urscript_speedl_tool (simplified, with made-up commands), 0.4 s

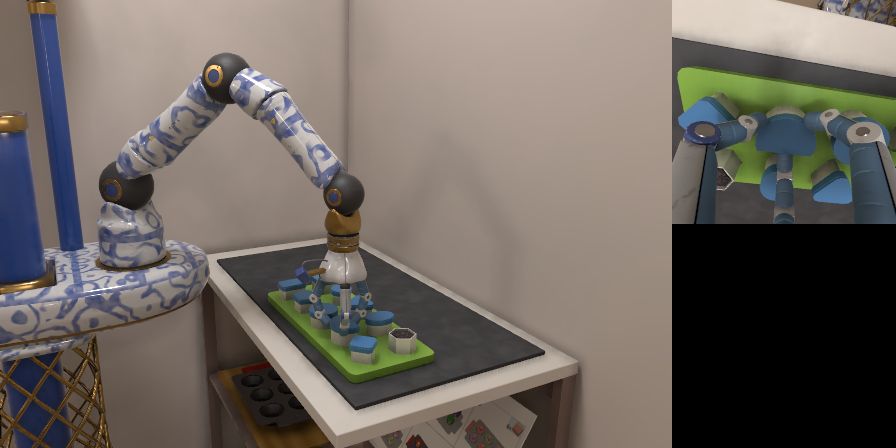R 12 476 1015, -1 100 -1, -11 1 99, 43, tips 0 -27 146, 26 16 146, -26 16 146. Base. Camera 542, 0 27 96, 100 0 0

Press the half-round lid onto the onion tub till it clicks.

speedl(in_tool([-0.001, 0.002, 0.030, 0.00, 0.00, 0.00]), a=5)
rq_move(206)
set_thumb([0.000, 0.000, 0.000])
set_index([0.000, 0.000, 0.000])
set_middle([0.000, 0.000, 0.000])
set_base([0.000, 0.000, 0.000])
